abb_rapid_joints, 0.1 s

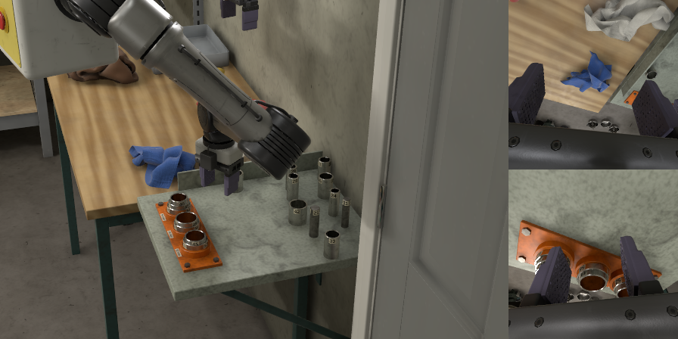R joints 42 32 -93 109 41 -79 60, 321 -93 94, 0 0 -100, 40 -92 0, 54. L joints 61 40 -63 92 68 -98 46, 563 239 329, 0 0 -100, 0 -100 0, 94. Torso joints 566. Camera -450 -1513 1057, 45 74 -50, 86 -51 1
T_ROB_R: MoveAbsJ [41.8,31.6,-92.5,108.7,41.3,-78.6,59.9], vmax, fine, tool0;
T_ROB_R: g_MoveTo 54.0;
T_ROB_L: MoveAbsJ [61.5,39.6,-63.4,92.0,68.5,-97.7,45.9], vmax, fine, tool0;
T_ROB_L: g_MoveTo 94.0;
Set_torso [565.6];

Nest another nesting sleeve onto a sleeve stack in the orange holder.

T_ROB_R: MoveAbsJ [45.3,34.3,-91.6,103.8,46.5,-74.4,53.0], vmax, fine, tool0;
